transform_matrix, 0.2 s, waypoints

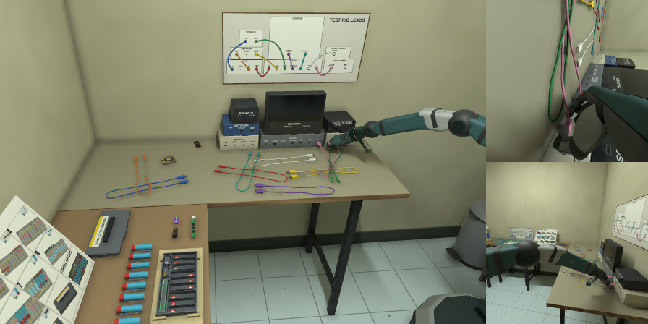R 529 -694 840, -15 -73 -67, 99 -13 -8, 9, tips 18 29 107, 18 63 107, 7 43 72. Base. Camera 1172 762 1633, -10 -85 -51, -99 11 2
matrix: 0.023 0.988 -0.150 0.529 0.671 -0.126 -0.731 -0.694 -0.741 -0.084 -0.666 0.840; gripper: 0.009; thumb: 0.018 0.029 0.107; index: 0.018 0.063 0.107; middle: 0.007 0.043 0.072
base: 0.000 0.000 0.000

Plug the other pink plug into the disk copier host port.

matrix: 0.024 0.988 -0.151 0.529 0.671 -0.128 -0.730 -0.694 -0.741 -0.084 -0.666 0.840; gripper: 0.013; thumb: 0.018 0.028 0.107; index: 0.017 0.068 0.108; middle: 0.007 0.043 0.074
